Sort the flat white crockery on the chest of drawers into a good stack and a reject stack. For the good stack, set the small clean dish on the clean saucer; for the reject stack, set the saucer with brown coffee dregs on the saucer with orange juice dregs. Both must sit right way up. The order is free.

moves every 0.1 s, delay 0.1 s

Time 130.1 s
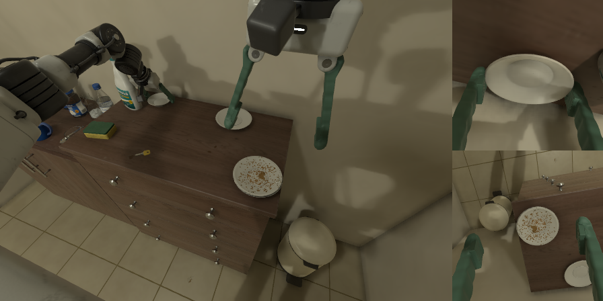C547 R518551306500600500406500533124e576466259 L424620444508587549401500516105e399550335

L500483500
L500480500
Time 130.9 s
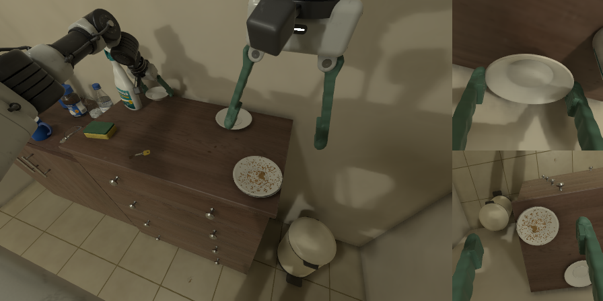C547 R518551306500600500406500533124e576466258 L425611443509587549401500517105e399546335

L535488485500506500500
L545489482500508500500e501500500
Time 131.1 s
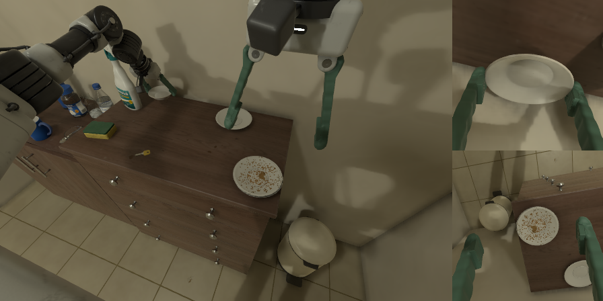C547 R518551306500600500406500533124e576466258 L430609441509587549402500520105e399546335

L550493479500509500500e503501501
L552497479500509500500e507503502
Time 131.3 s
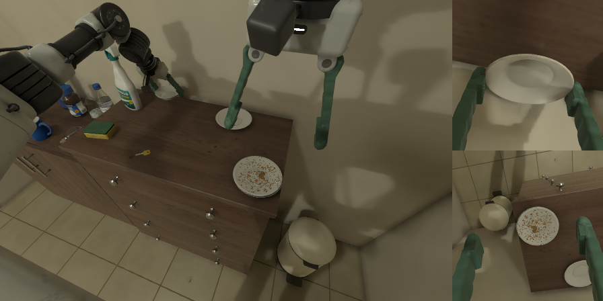C547 R518551306500600500406500533124e576466259 L440607437512586549403499526105e399547335

L552501478499510499500
L552500479499510499500
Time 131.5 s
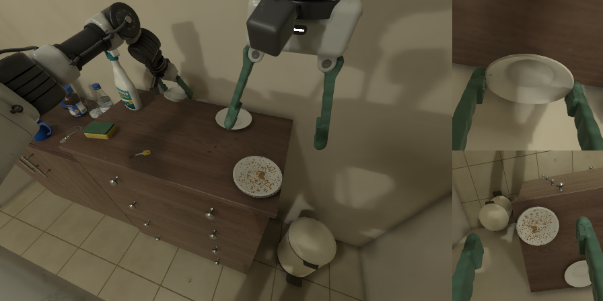C547 R518551306500600500406500533124e576466259 L451607433515586548405499532105e400547335

L553499479499510500500
L553499479500509500500
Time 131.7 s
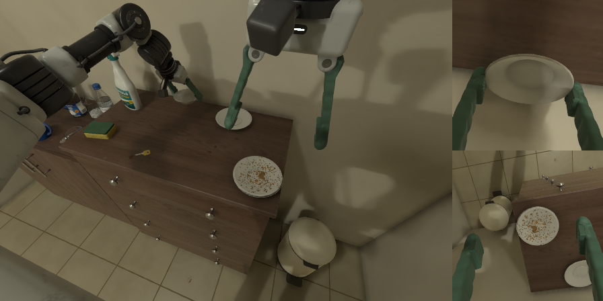C547 R518551306500600500406500533124e576466258 L462607428519587546408500539105e402548336

L553499478500509500500
L552500478500510500500
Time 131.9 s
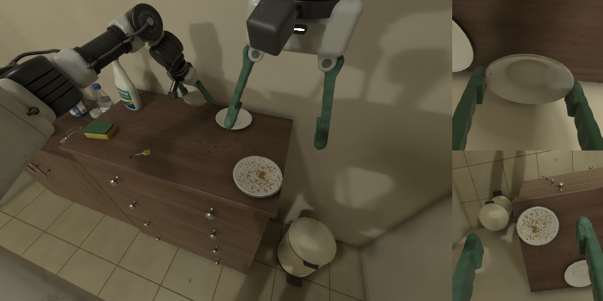C547 R518551306500600500406500533124e576466258 L473607424522587545411500545105e407549337

L552500479500510499500
L551502479500509499500e523501503
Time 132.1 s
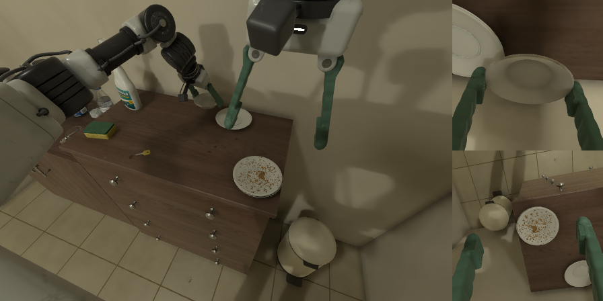C547 R518551306500600500406500533124e576466258 L485607419525587543414499551105e411550338

L550505479500509500500e524501502
L546508481500508500500e525503502
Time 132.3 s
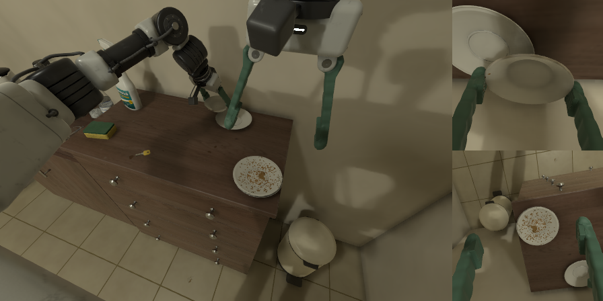C547 R518551306500600500406500533124e576466259 L496607415528586542418500557105e417551339

L535510485499506500500
L523509490500504500500
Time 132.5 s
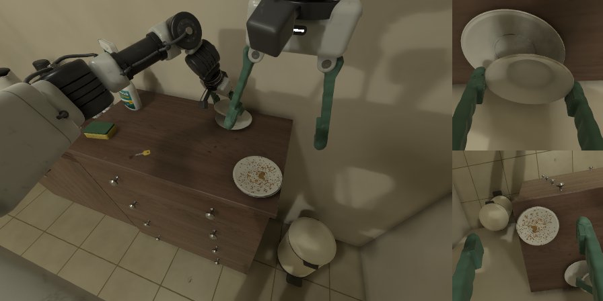C547 R518551306500600500406500533124e576466259 L505609411530587540421500561105e422551339

L511504496500502499500
L503502498500501499500
